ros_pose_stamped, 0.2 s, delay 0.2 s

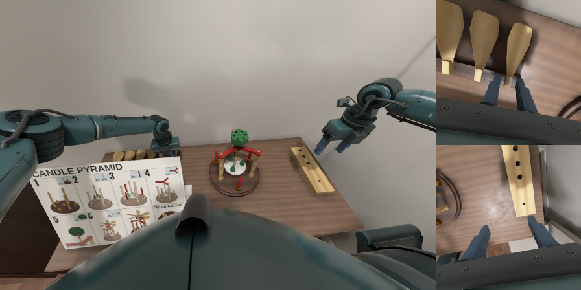R 381 -429 223, 0 -1 -100, -2 -100 1, 70. L 546 158 50, -1 0 -100, 3 -100 0, 27. Base. Head -7 48. Camera 108 -10 605, 66 -8 -74, -12 -99 0
right_pose: {position: {x: 0.3808, y: -0.4287, z: 0.2229}, orientation: {x: 1.000, y: -0.008, z: 0.001, w: 0.005}}
right_gripper: {position: 0.0701}
left_pose: {position: {x: 0.5456, y: 0.1584, z: 0.0495}, orientation: {x: -1.000, y: -0.015, z: 0.004, w: 0.000}}
left_gripper: {position: 0.0274}
base: {forward: 0.0000, left: 0.0000, turn_left: 0.000}
head: {pan: -0.122, tilt: 0.837}

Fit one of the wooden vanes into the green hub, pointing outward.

right_pose: {position: {x: 0.3808, y: -0.4287, z: 0.2230}, orientation: {x: 1.000, y: -0.008, z: 0.001, w: 0.004}}
left_pose: {position: {x: 0.5460, y: 0.1576, z: 0.0456}, orientation: {x: -1.000, y: -0.015, z: 0.003, w: 0.001}}
left_gripper: {position: 0.0074}
